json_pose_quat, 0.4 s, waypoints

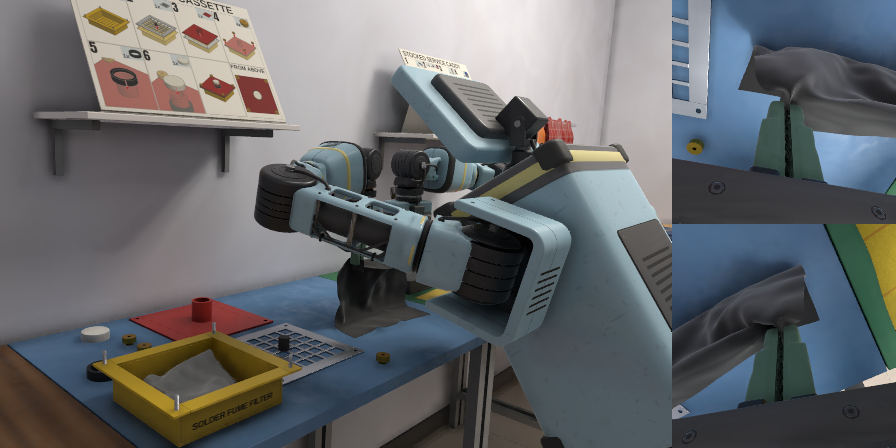R 465 -106 152, 0 -1 -100, -31 -95 1, 2. L 465 79 155, 0 0 -100, 0 -100 0, 2. Base. Camera -293 997 410, 66 -74 -15, -74 -67 4
{"right": {"position": [0.465, -0.106, 0.152], "rotation": [0.004, 0.988, -0.156, -0.001], "gripper": 0.002}, "left": {"position": [0.465, 0.079, 0.155], "rotation": [0.000, 1.000, 0.002, 0.001], "gripper": 0.002}, "base": [0.000, 0.000, 0.000]}

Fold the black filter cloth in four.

{"right": {"position": [0.489, -0.106, 0.130], "rotation": [0.004, 0.993, -0.118, 0.000], "gripper": 0.000}, "left": {"position": [0.490, 0.079, 0.133], "rotation": [0.001, 1.000, 0.002, 0.001], "gripper": 0.000}}
